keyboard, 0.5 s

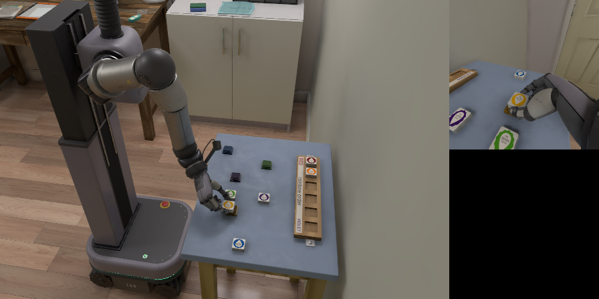R 0 819 731, 73 67 -12, -17 1 -98, 19, tips 12 17 105, 12 61 105, 6 37 61, -8 34 54. Base. Camera 851, -1 64 76, 100 1 0

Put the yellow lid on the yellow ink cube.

> d6 f1 w1 q1 l1 x3
